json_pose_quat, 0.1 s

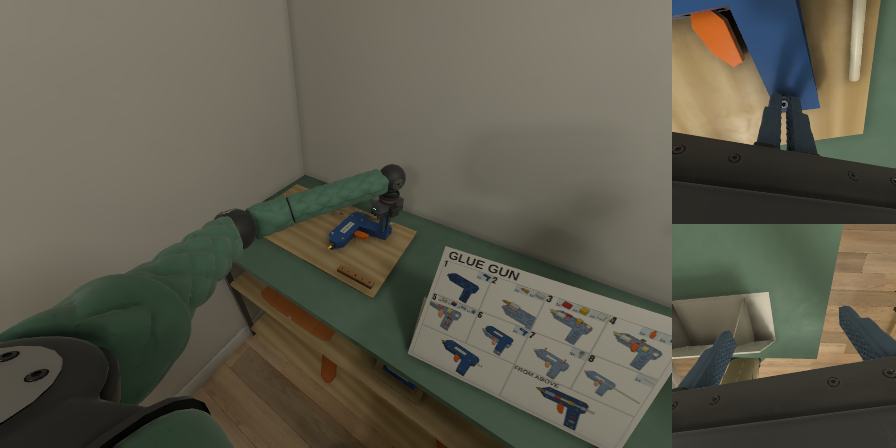R 645 -560 1167, 0 0 -100, 0 -100 0, 110. L 868 98 863, 0 0 -100, 78 -62 0, 7. Base. Head 20 40. Camera 143 24 1480, 71 26 -65, 34 -94 -1
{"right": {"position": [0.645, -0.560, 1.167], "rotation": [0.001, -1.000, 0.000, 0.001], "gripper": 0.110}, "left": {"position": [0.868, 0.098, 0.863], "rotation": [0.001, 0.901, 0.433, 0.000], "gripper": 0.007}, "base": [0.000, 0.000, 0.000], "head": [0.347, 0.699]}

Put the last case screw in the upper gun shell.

{"right": {"position": [0.644, -0.560, 1.168]}, "left": {"position": [0.867, 0.097, 0.859], "gripper": 0.005}}
